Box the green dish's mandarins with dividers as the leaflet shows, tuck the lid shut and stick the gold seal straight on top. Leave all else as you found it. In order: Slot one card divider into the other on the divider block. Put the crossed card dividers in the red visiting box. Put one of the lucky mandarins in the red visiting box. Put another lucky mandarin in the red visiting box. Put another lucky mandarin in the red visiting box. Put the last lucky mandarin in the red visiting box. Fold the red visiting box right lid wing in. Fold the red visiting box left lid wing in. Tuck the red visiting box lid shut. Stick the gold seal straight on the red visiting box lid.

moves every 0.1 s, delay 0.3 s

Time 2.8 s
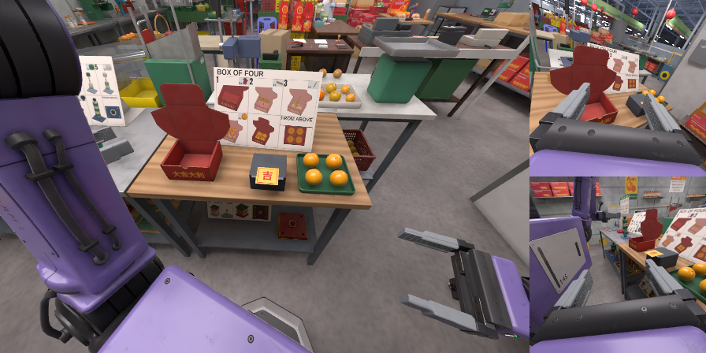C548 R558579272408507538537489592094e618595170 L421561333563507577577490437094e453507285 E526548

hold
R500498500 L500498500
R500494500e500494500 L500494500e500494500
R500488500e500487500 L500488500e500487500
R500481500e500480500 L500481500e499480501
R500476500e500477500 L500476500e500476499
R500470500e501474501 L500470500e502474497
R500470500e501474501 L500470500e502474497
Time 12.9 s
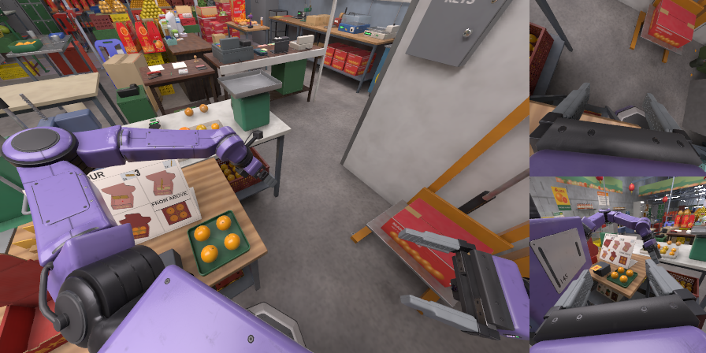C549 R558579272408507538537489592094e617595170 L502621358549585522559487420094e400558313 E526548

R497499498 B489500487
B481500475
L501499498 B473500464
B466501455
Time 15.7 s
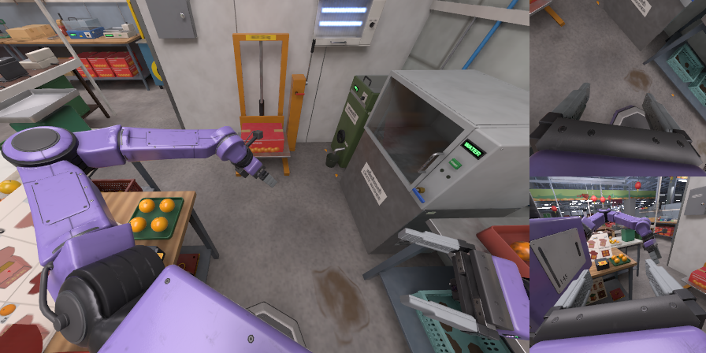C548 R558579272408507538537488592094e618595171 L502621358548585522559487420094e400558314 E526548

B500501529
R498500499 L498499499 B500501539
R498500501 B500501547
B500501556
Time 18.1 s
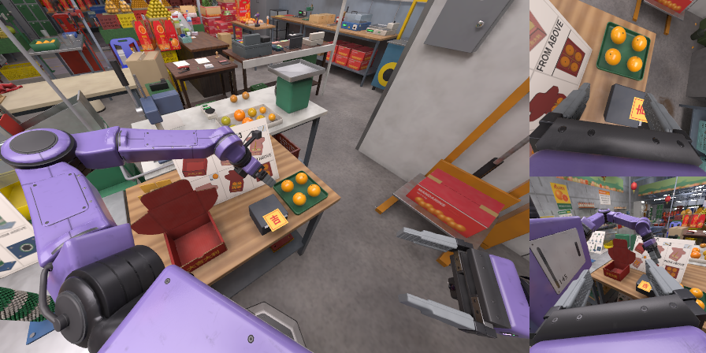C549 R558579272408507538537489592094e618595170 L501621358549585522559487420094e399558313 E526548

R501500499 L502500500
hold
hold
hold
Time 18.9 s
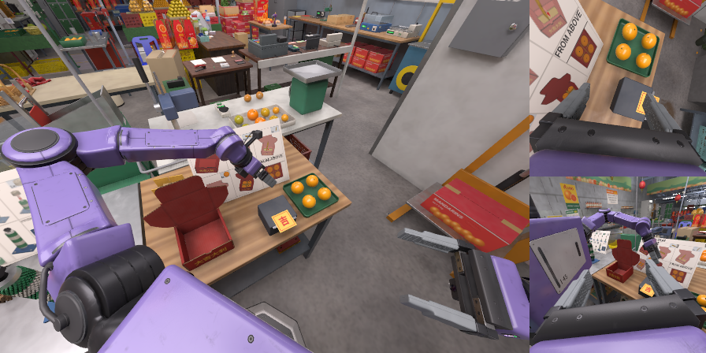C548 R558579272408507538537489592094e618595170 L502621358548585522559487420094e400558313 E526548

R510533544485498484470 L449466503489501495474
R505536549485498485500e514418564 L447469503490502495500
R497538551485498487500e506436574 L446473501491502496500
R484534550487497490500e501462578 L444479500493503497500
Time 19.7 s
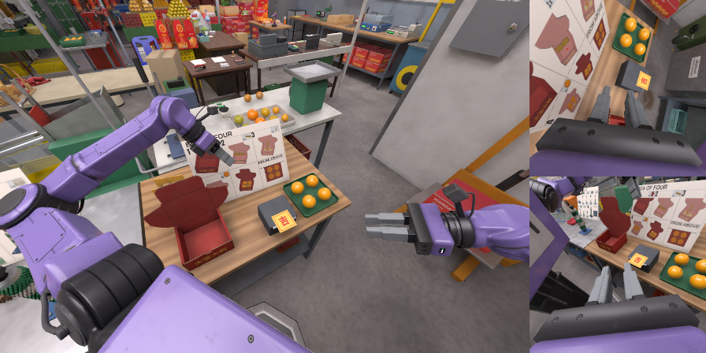C548 R558600302413545523529509595024e628555211 L466602360558582504554466423028e384584296 E526548

R453496544497495508500e484532561 L441518502500504500500
R453490544499494511500e480538557 L442523503501505501500
R454485544501493513500e475542553 L443526504502506502500
R456481544503492516500e468547551 L444529505504506503500e495500486
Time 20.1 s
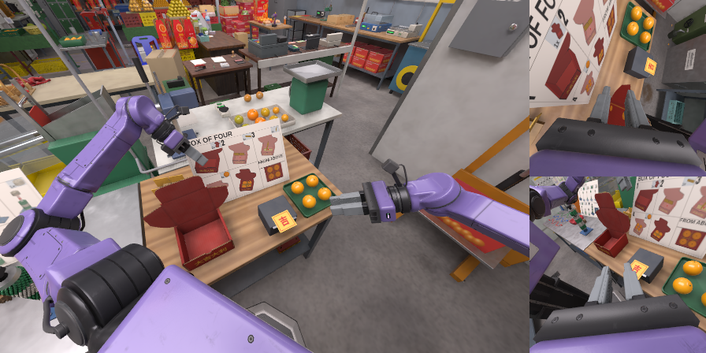C548 R541603319411543513522517596024e624562236 L444606360559581500550463421028e383593288 E526548

R459478543505492518500e461549549 L444530506505506503500
R464477540506492519500 L445532506506506504500
R468477537508492519500 L445533506507506504500
R472477535508491519500e444522537 L445534507508507505500
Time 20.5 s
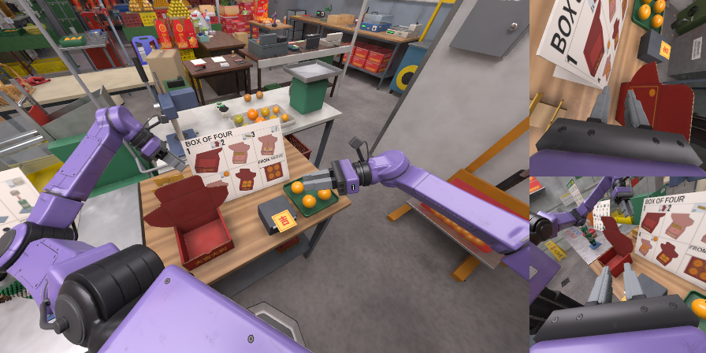C549 R525596335404526503508518598024e612577256 L424616362558582499544467417028e381594283 E526548

R475478531508492519500e440518535 L445534508510507506500
R483486521505495513500 L446534508511507507500
R493493509503498507500 L447534508512508507500
L447534508513508507500
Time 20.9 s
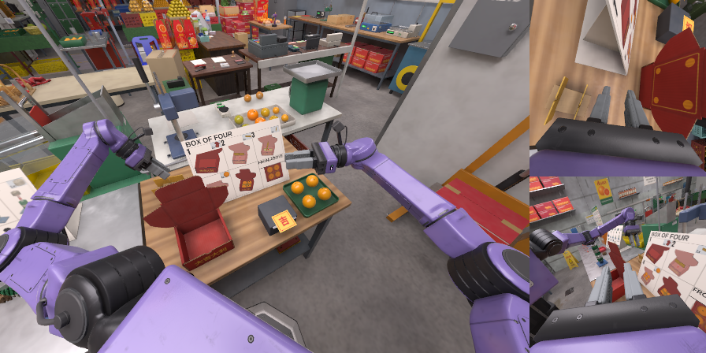C548 R514588348400504493493509599024e592586271 L404628365554584503538478410028e380594281 E526548

R502499499 L451532508513508508500
L466522506509505506500
R500500501
hold
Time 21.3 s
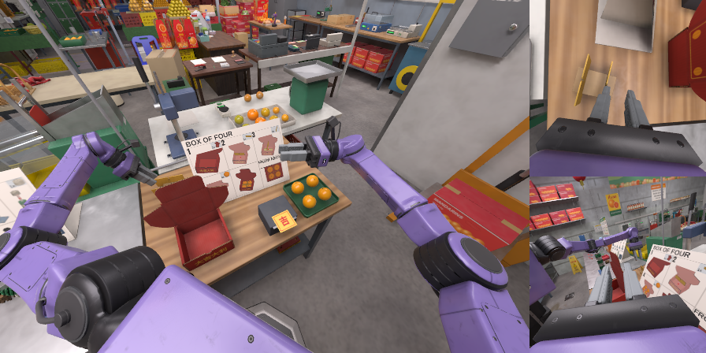C548 R512586350400498491491505599024e587587274 L385640368547587511530495405028e380594281 E526548

L500500500
hold
hold
hold
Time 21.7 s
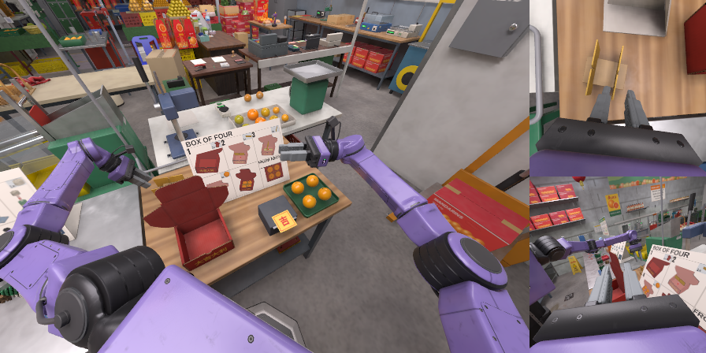C549 R512586350400498491491505599024e587587273 L381643369545588513528500404028e381594281 E526548

L508520504500501500497
L517539508500503500500
L523549509
L521543508
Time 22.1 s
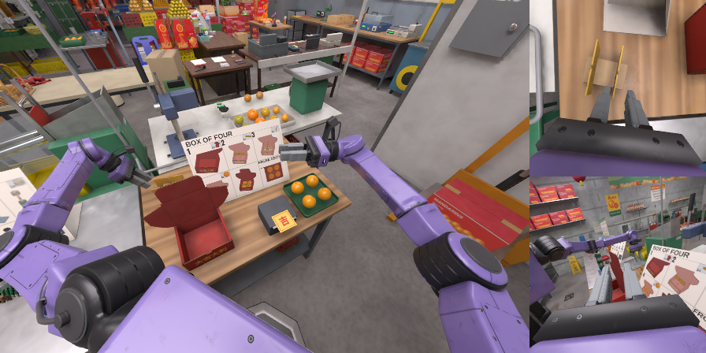C548 R512586350400498491491505599024e587587274 L381645369545588513528500404025e381594282 E526548

L514527505
L506512502
hold
L500500499501500500475
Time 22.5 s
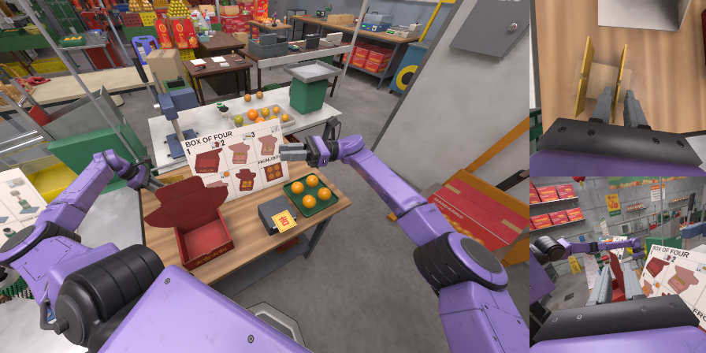C549 R512586350400498491491506599024e587587273 L389661372545588511526499403025e383598285 E526548

hold
L500500500500500500500
hold
hold
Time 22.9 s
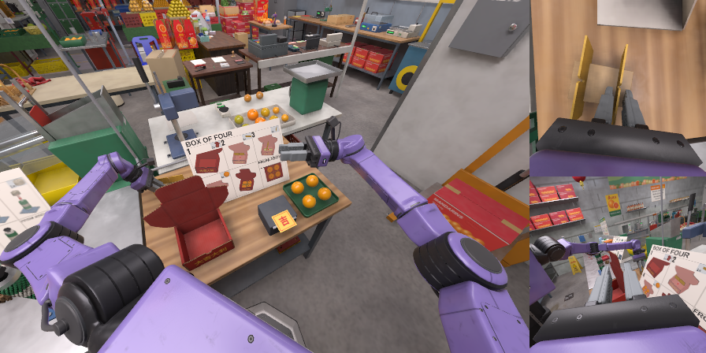C548 R512586350400498491491505599024e587587273 L389661372545588512526500403006e383598285 E526548

hold
L501485500
L503468499
L512454491499504500500
L524449482498508499500
L535449478498510499500
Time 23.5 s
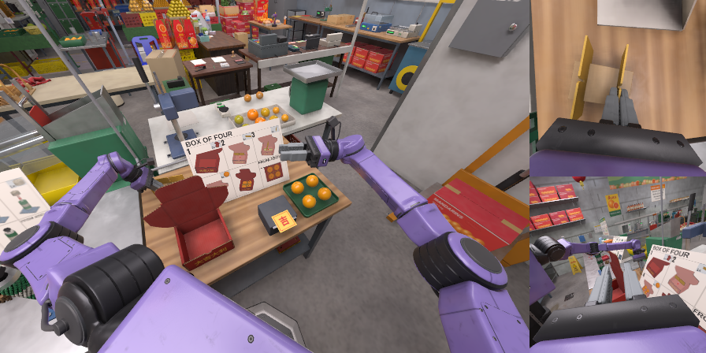C549 R512586350400498491491505599024e587587273 L389659372546588512526500403006e382597284 E526548

L541451479498510499500
L546454482498509499500
L549457484498508499500
L552459485498507499500
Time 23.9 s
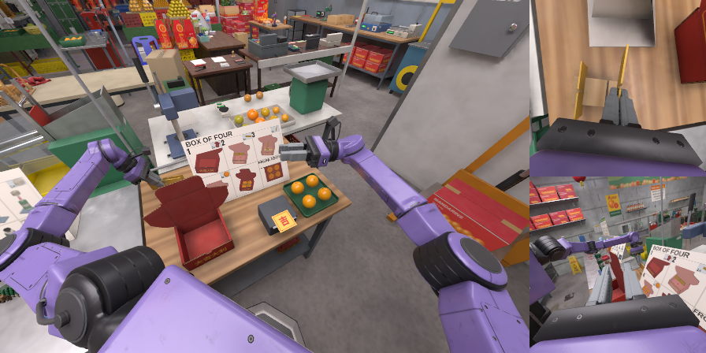C548 R512586350400498491491505599024e587587274 L398640366546588508518499402006e380595278 E526548

L554461486498506499500
L555462488498505499500
L556464489498504499500
L557465489499504499500
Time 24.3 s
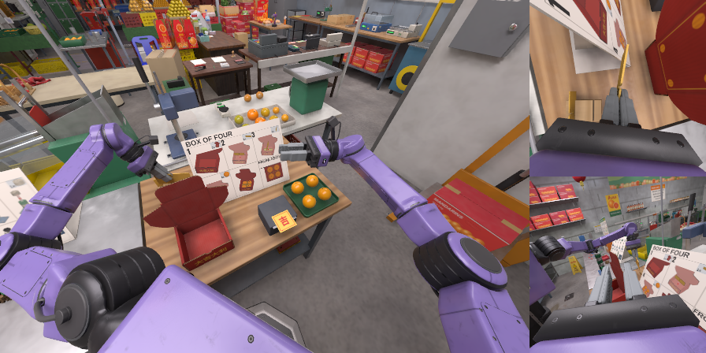C549 R512586350400498491491505599024e587587273 L415625360547588502508497400006e379593278 E526548

L557466490
L558467490499501500500
L558468490
L559469490
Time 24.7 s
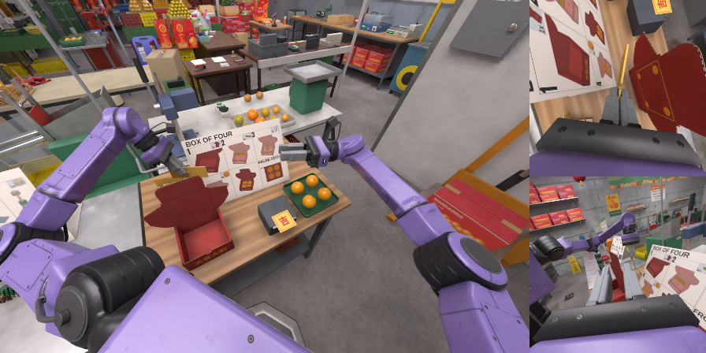C549 R512586350400498491491505599024e587587273 L435612356547588498503496400006e381590285 E526548

L559469491500499500500
L559469491500498500500
L559470490500497500500
L559470489500496500500
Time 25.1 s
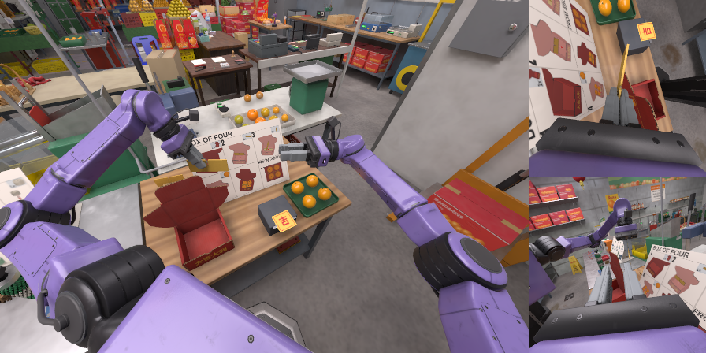C549 R512586350400498491491505599024e587587273 L457600353546589496503495400006e383581295 E526548

L556472489500495500500
L538480493
L518491496
hold
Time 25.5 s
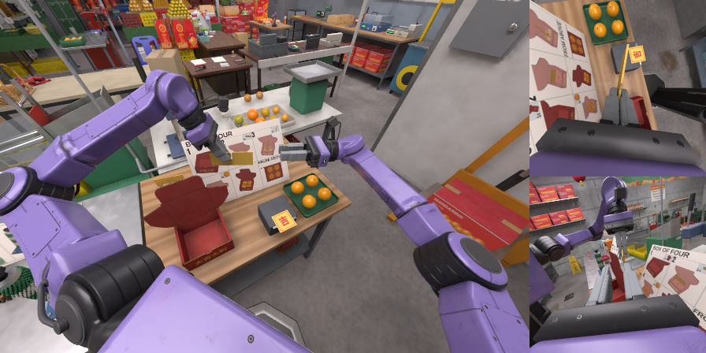C549 R512586350400498491491505599024e587587273 L478589349545589498507494400006e390566305 E526548

L499500500
hold
R498500499
R485501497
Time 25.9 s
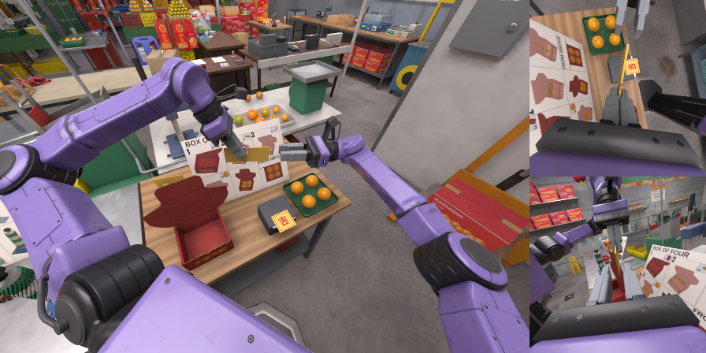C548 R512586350400498491491505599024e587587273 L485586347545589499509494401006e392563307 E526548

R470501496
R460500495
R462500496
R476500497
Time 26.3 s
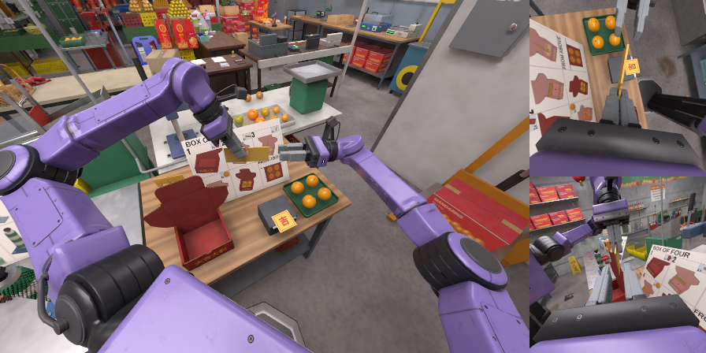C548 R509587350400498491491505599024e585587274 L485586347545589499509494401006e392563307 E526548

R490500499
hold
R501499500500500500476
hold
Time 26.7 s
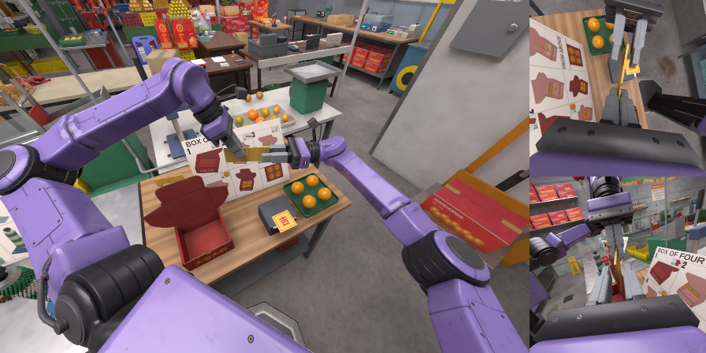C549 R498587348400498490490506599024e583588275 L485586347545589499509494401006e392563307 E526548

hold
R500500500 L500500500
hold
hold
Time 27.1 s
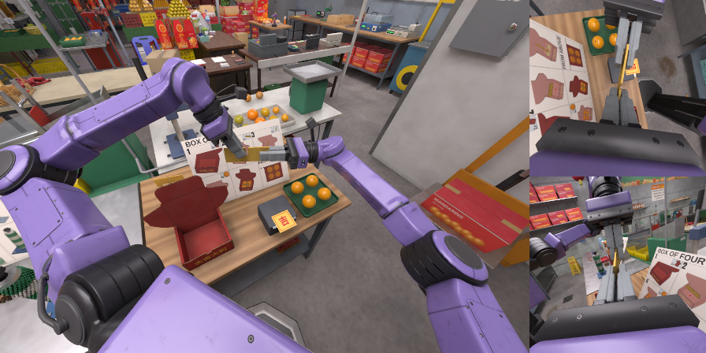C548 R497586348400498491491505599007e582588275 L485586347545589499509494401006e392563307 E526548

L500500500500500500518
hold
hold
hold
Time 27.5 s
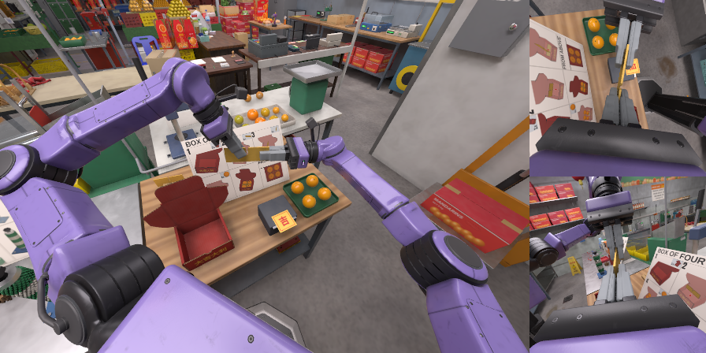C549 R497586348400498491491506599007e582588275 L485586348545589499509494401023e392563307 E526548

L497493500
L491481500
L486471500
L484466500
R500500499488500499500 L487472500
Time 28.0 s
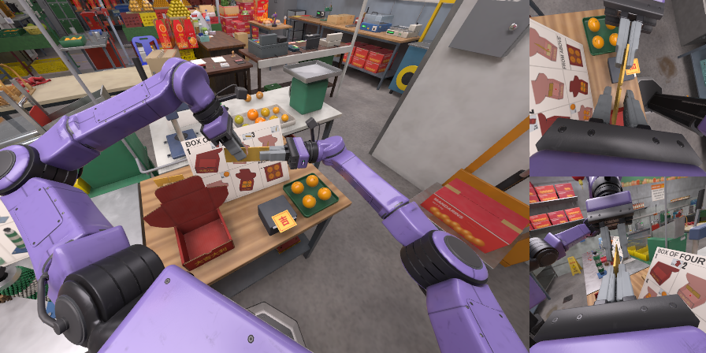C549 R497586348400498491491505599007e582588275 L484584348545589499509494401024e392562306 E526548

R500500500467500497500e501502499 L492484500
R500500500449499496500
R500500500441499495500e500502500 L500500500
R500500500440499495500
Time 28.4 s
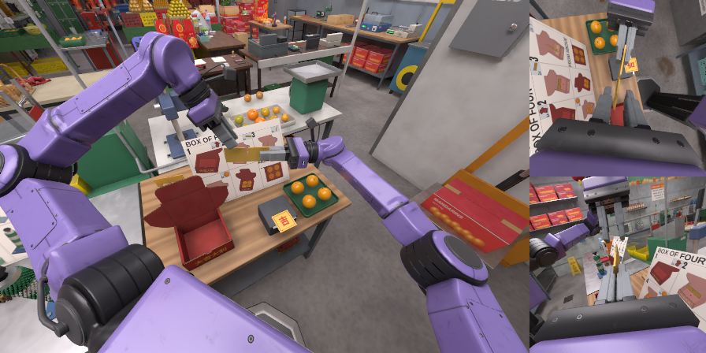C548 R497586348400498491491514599007e582588275 L479574348546589499509495401024e392561306 E526548

R500500500439499494500e500501500
R500499500439498494500
R500500500439498495500e498501500
R500500500439499495500
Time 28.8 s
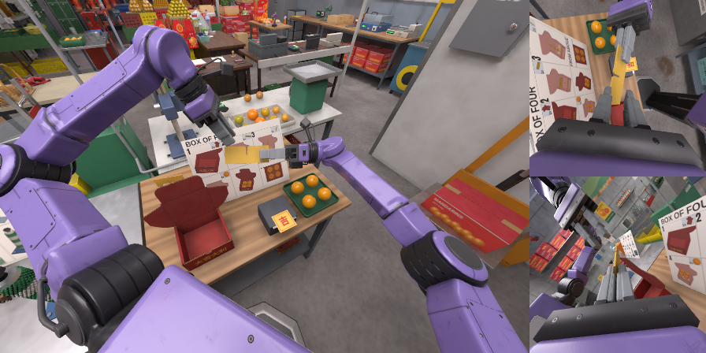C549 R497586348400497491492577563007e582588275 L479573348545589499509494401024e392561305 E526548

R500500500439499494500e501502499
R501499499439498494500
R501500499439498494500e499502500
R500500500439499494500
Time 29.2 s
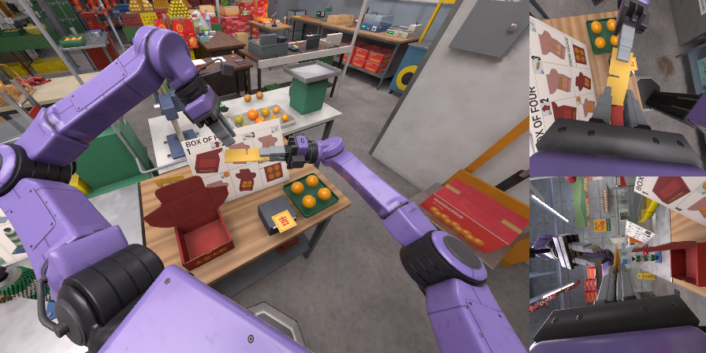C549 R497587349400497491498600490007e582588275 L479573348545589499509494401024e392561305 E526548

R500500500438499494500e500501500
R500499500438499495500
R500500499439499495500e500501501
R500500499451499496500
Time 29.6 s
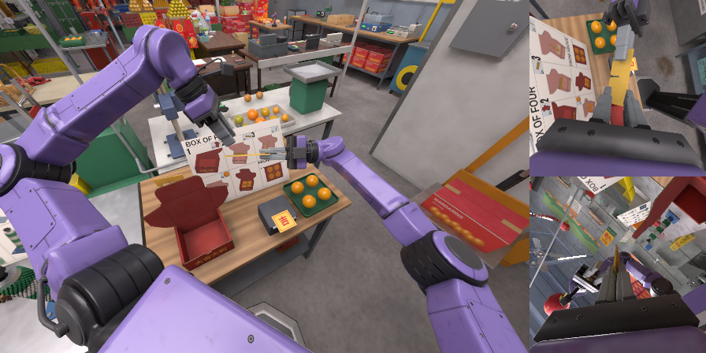C548 R497587348400498491505564423007e582588275 L479573348545589499509494401024e392561305 E526548

R500500500471499497500e498503500
hold
R500500500
hold
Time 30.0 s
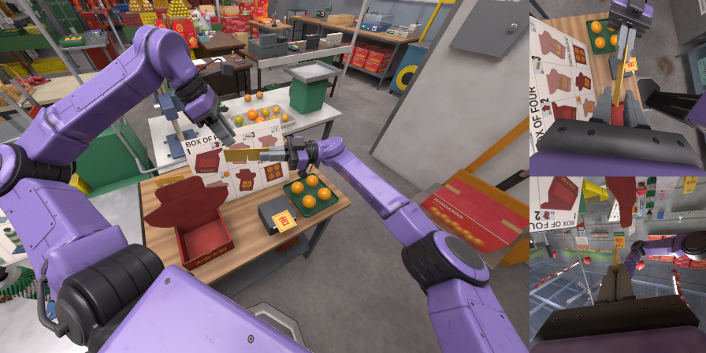C548 R497587348400498491509499400007e582589275 L479573348545589499509494401024e392561305 E526548

hold
L503515498500500503500
L507530497499500505500
L511538497
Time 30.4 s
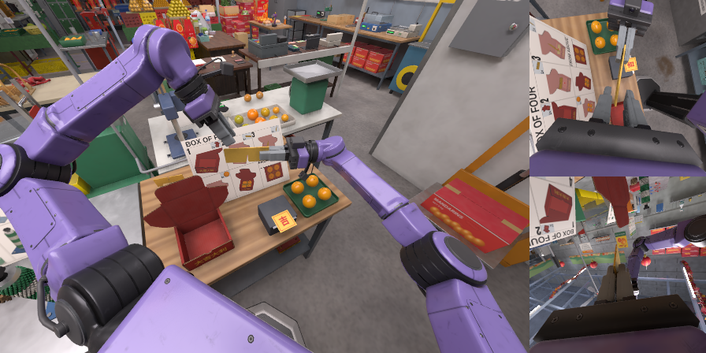C549 R497586348400498491509494401007e582589275 L479573348545589499509494401024e392561305 E526548

L512533499
L509521499500500501500
L504509499
hold
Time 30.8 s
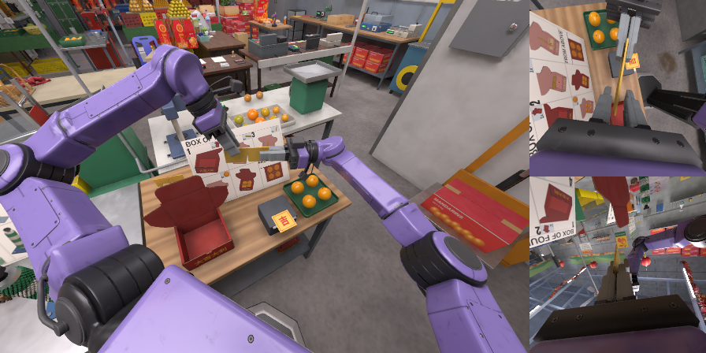C549 R497586348400498491509494401007e582589275 L482585347541591498509494401024e392562306 E526548

L500499500500500500476
hold
L500500500
L500500500
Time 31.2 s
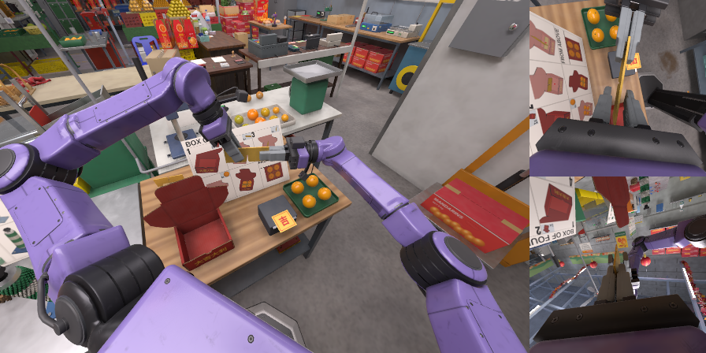C548 R497586348400498491509494401007e582589275 L483587347540591498509494401006e392562307 E526548

hold
hold
R500500500500500500518
hold
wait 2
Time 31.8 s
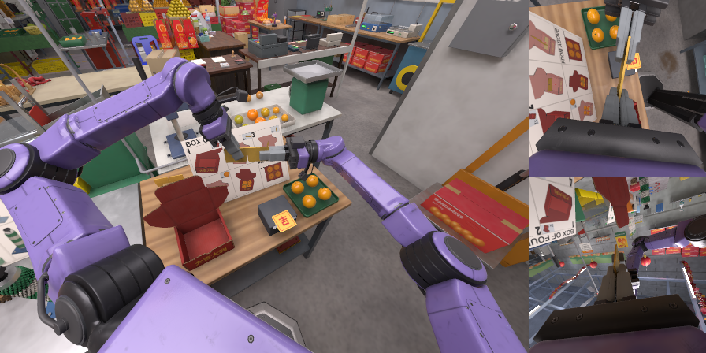C548 R497586348400498491509494401009e582589275 L483587347540591498509494401006e392562307 E526548

R511500500
R531500502
R548504499502499497500
R554510491506497491500
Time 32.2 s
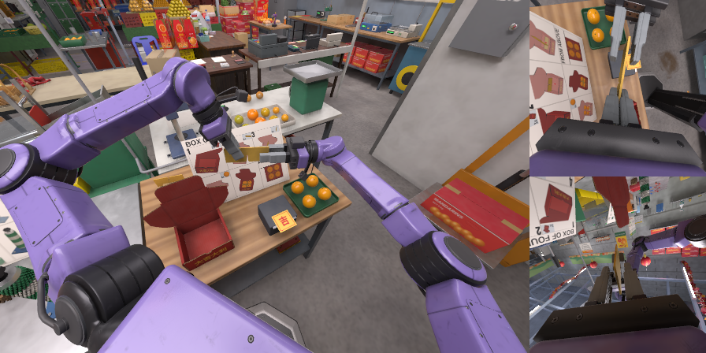C549 R497587348400498491509494401025e582589275 L483587347541591498509494401006e392562307 E526548

R553516482510495485500 L492499508501496499500
R551519477511494482500 L475499523501490499500
R550519476511494482504 L460499536501483498500
R549520476511494482500 L452499542501480498500
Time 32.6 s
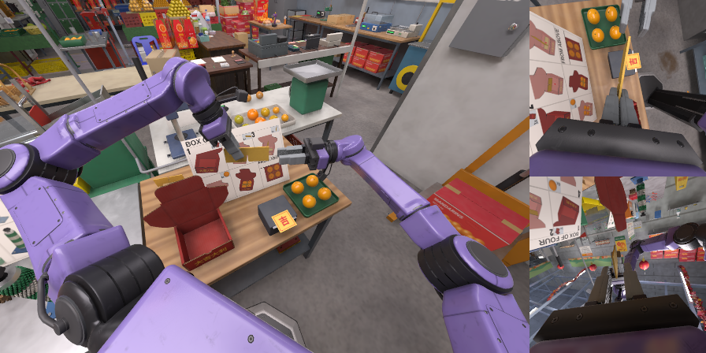C549 R516590346401508489511499401025e592586271 L482587348541591499510494401006e392562306 E526548

R549520476511494481500 L451499542501479499500
R550520475511494481500 L451499541501480499500
R550520474511494481500 L450499540501479500500
R550520473511494481500 L448500539501479500500
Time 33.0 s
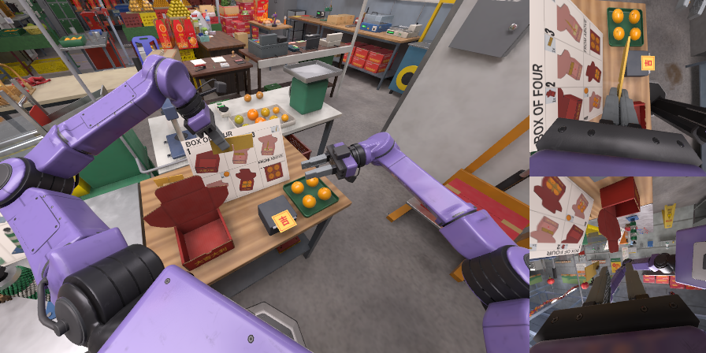C549 R532596339405529486518509402029e602582266 L469587360543590508529494405006e389568303 E526548

R549520473511493481500 L447501537501478500500
R548521472511493481500 L446502534501479500500
R548521472511494481500 L445503531501478500500
R548521471511494481500 L444504527500478500500
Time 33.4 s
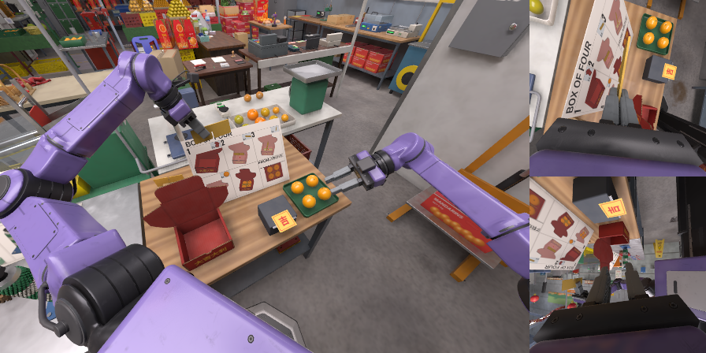C548 R552604328417555486528518406029e615575254 L448586376540589520556494417006e386573300 E526548

R547520471511494481500 L444506522500478501500
R546520470510494481500 L444509517500479501500
R546520471510494481500 L445514511500479501500
R546520470511494481500 L447519505500478501500
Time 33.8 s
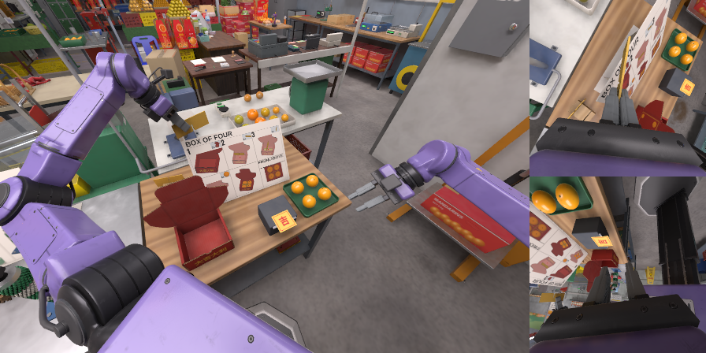C548 R570612318433574490540523411029e623570241 L428588386534589530576493435006e385576299 E526548

R546520470511493481500 L451525498500478502500
R545520469511494481500 L457531492499478502500
R545520470510494481500 L463537487499479502500
R545520470510494481500 L469542486499479502500
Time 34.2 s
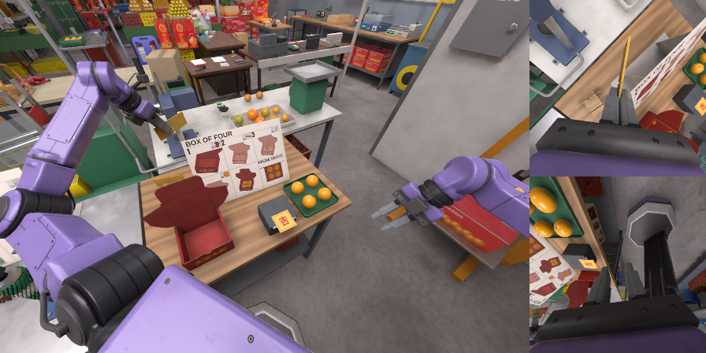C549 R586619307453588497551525418029e628568226 L408595389524589538591493458006e383583294 E526548

R545520470510494481500 L475545486500479502500
R544519470511494481500 L480548488499479503500
R544518470511494481500 L484550491499479503500
R544518470510494481500 L487552494499479503500
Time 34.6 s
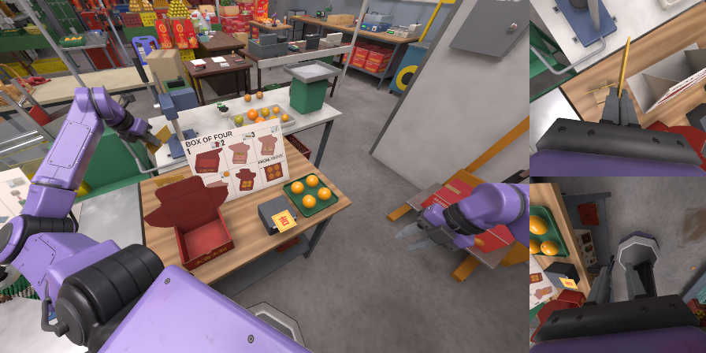C548 R601626297472596506561522424029e631568214 L397607385513590541598494481006e382592288 E526548

R545519471510495481500 L489553498500479503500
R544518472510494481500 L491553501500479503500
R544518472511494481500 L493548502500483502500
R544517471510494482500 L496540501
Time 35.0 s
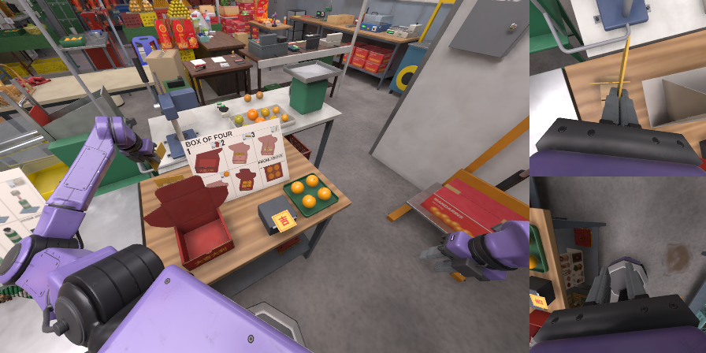C548 R619633285497598520572516432029e629573191 L391628382497591542599498511006e383603279 E526548

R545517471511495482500e477513453 L499527500
R545516471511494481500 L500514499
R536513477508495485500 L500504500
R520508486505497491500
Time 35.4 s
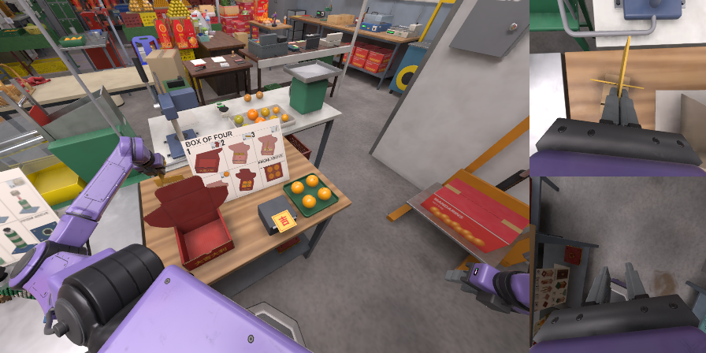C549 R636640275517593533579507440029e622580173 L389644383489591541597500526006e384607278 E526548

hold
hold
hold
hold
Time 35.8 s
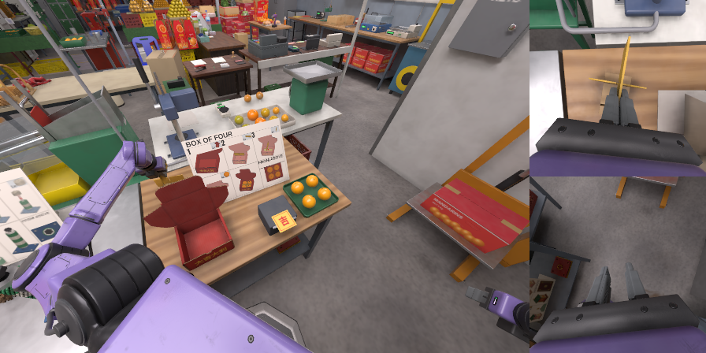C548 R645644269528586542583500444029e616582164 L389645383490591541597500526006e385608278 E526548

L500501500
L501504500
L501508501
L500511500e503507499
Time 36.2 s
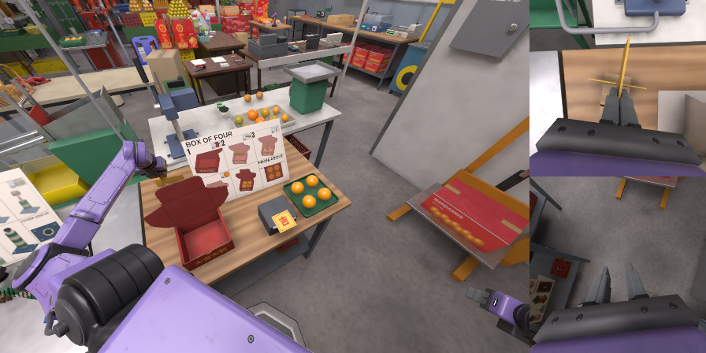C548 R645644269528586542583500444029e617582164 L389645383490591541597500526006e385608278 E526548

L500513500
L500515500
L500516500
L500516500
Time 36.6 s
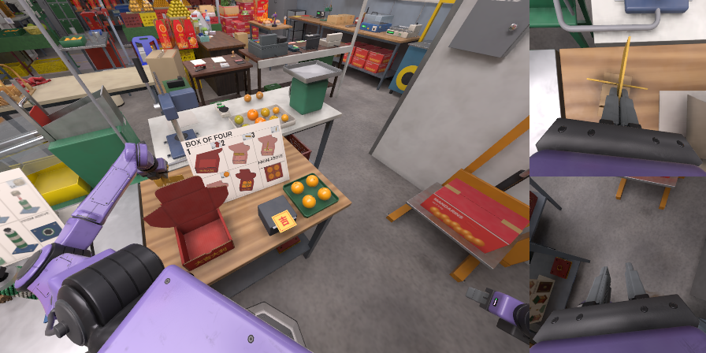C549 R645644269528586542583500444029e617582164 L389649383490591541597500526006e386610278 E526548

L500516500
L500514499
L500512499
L500509499
